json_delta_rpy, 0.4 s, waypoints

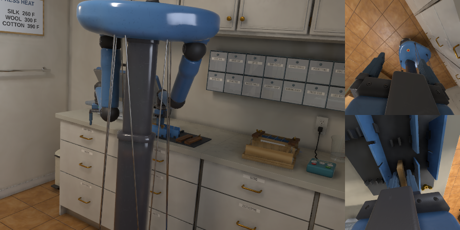R 562 8 49, 0 0 -100, -91 41 0, 24. L 300 343 92, 0 0 -100, 26 -97 0, 94. Base. Camera -1530 -348 591, 97 13 -21, 15 -99 9

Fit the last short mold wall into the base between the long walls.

{"right": {"position": {"x": -0.1, "y": -0.1, "z": 0.2}, "grip": 0.00}, "left": {"position": {"x": -0.6, "y": 0.2, "z": -0.7}, "rotation": {"roll": -0.2, "pitch": -0.2, "yaw": -0.4}}, "base": {"forward": 0.1, "left": -0.3, "turn_left": 0.0}}
